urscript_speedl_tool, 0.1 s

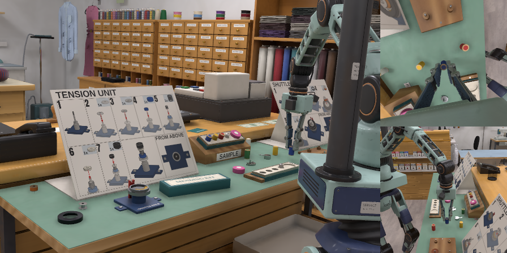R 392 348 1560, -1 100 0, 68 1 -73, 18. Base. Camera 410, 1 19 98, 100 -5 0

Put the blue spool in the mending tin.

speedl(in_tool([-0.153, 0.039, -0.140, 0.00, 0.00, 0.00]), a=5)
rq_move(238)
set_base([0.000, 0.000, 0.00])
